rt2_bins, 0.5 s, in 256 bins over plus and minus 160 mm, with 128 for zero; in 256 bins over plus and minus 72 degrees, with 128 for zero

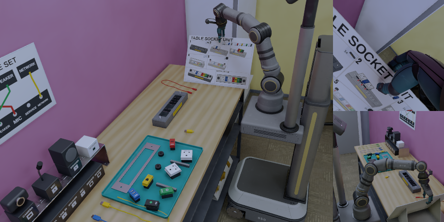R 419 -266 247, -1 17 -99, 6 -98 -17, 30, tips 13 18 104, 18 61 105, 3 61 105. Base. Camera -65 1405 900, 40 -73 -56, -90 -43 -10

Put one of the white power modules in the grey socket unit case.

0 128 121 175 128 128 128 162 128 128 128 128 128 128 128 128 128 128 128 128
